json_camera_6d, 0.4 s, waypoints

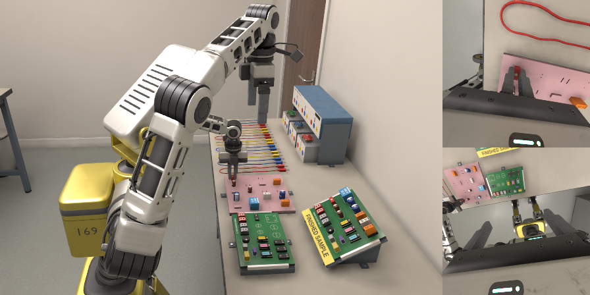R 86 -94 877, -1 89 46, 12 46 -88, 110. L 46 116 1471, -1 89 46, 100 -3 7, 11. Base. Camera 793, 1 -89 -46
{"right": {"position": [0.086, -0.094, 0.877], "rotation": [0.993, -0.048, 0.112, 0.121, 0.456, -0.882], "gripper": 0.110}, "left": {"position": [0.046, 0.116, 1.471], "rotation": [-0.077, -0.460, 0.885, 0.997, -0.028, 0.072], "gripper": 0.011}, "base": [0.000, 0.000, 0.000]}

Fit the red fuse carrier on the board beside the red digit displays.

{"right": {"position": [0.086, -0.094, 0.876], "rotation": [0.993, -0.048, 0.112, 0.121, 0.456, -0.882], "gripper": 0.110}, "left": {"position": [0.056, 0.095, 1.421], "rotation": [-0.077, -0.460, 0.885, 0.997, -0.030, 0.071], "gripper": 0.000}, "base": [0.000, 0.000, 0.000]}
